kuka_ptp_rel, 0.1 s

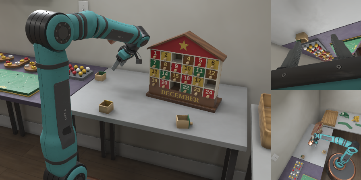R joints 2 -3 111 38 76 -103, 612 117 165, 1 59 -80, -100 0 -1, 67. Base. Camera -515 -685 671, 77 47 -43, 52 -85 1

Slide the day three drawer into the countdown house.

PTP_REL {A1 -2.20, A2 1.93, A3 -2.04, A4 -2.27, A5 2.01, A6 -3.24}
